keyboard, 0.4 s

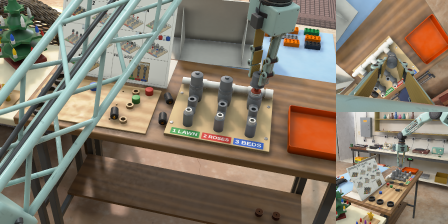R 299 714 1066, -2 100 -1, 45 0 -89, 38. Base. Camera 1662, 2 63 77, 100 -3 0

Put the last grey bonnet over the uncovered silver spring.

> d1 f10 x4
